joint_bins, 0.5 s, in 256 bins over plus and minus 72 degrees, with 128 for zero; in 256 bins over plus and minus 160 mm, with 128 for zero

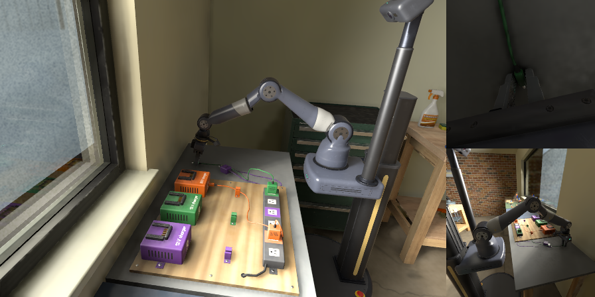R joints 0 69 48 1 53 -3, 718 1 15, 18 1 -98, -4 100 0, 19. Torso joints 538. Base. Camera 447 1289 693, 10 -91 -41, -99 -13 4

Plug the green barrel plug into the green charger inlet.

128 128 128 128 128 128 0 128 128 128 128
